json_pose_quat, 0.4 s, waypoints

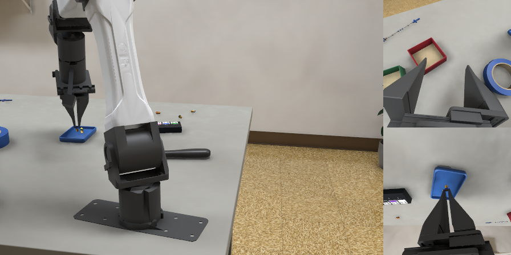R 348 -7 859, 26 19 -95, -60 80 0, 6. L 291 339 940, 77 -27 -57, -42 -90 -14, 75. Camera -505 -576 1167, 90 31 -30, 33 -94 1
{"right": {"position": [0.348, -0.007, 0.859], "rotation": [0.154, -0.312, 0.936, 0.050], "gripper": 0.006}, "left": {"position": [0.291, 0.339, 0.940], "rotation": [0.037, 0.858, -0.225, 0.460], "gripper": 0.075}}

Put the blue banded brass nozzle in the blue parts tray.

{"right": {"position": [0.345, -0.004, 0.845], "rotation": [0.155, -0.304, 0.939, 0.048], "gripper": 0.002}}
